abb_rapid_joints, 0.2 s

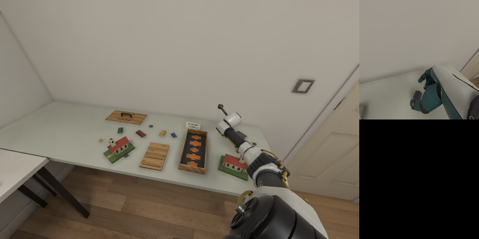R joints 12 57 61 20 -47 92, 431 -772 74, 47 -6 -88, -2 -100 6, 32, tips 15 14 124, 15 79 125, 6 44 74, -10 40 66, -21 39 60. Torso joints 334. Base. Head -40 34. Camera 80 -64 649, 60 -53 -60, -64 -76 3
MoveAbsJ [12.4,57.0,60.6,19.6,-47.3,91.9], vmax, fine, tool0;
g_MoveTo 32.0;
Set_thumb [14.8,14.3,124.2];
Set_index [14.9,79.2,125.4];
Set_middle [6.1,43.5,74.3];
Set_ring [-9.8,40.1,66.0];
Set_little [-21.4,38.6,60.0];
Set_torso [333.8];
Set_base [0.0,0.0,0.0];
Set_head [-40.1,34.4];

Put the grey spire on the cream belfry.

MoveAbsJ [13.5,56.4,57.2,20.8,-45.1,91.8], vmax, fine, tool0;
g_MoveTo 32.2;
Set_thumb [14.9,14.1,124.1];
Set_index [14.9,79.5,124.7];
Set_middle [5.7,43.8,73.6];
Set_ring [-9.9,40.1,65.7];
Set_little [-21.2,38.6,60.0];
Set_base [-0.1,0.0,0.0];
